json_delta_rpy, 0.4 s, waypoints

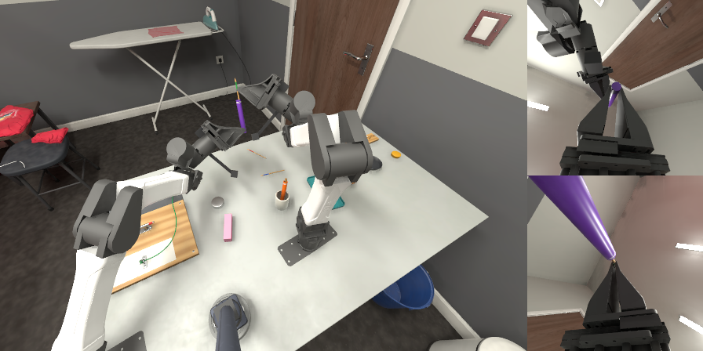R 452 -288 336, 74 50 45, -67 62 41, 3. L 408 -258 227, 10 -91 41, 88 -11 -46, 14. Camera -94 -40 642, 55 -33 -76, -52 -86 0

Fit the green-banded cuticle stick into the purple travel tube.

{"right": {"position": {"x": -8.4, "y": 2.7, "z": -18.6}, "rotation": {"roll": -0.4, "pitch": -0.1, "yaw": -0.4}, "grip": 0.00}, "left": {"position": {"x": -0.1, "y": -0.2, "z": -0.1}, "grip": 0.13}}
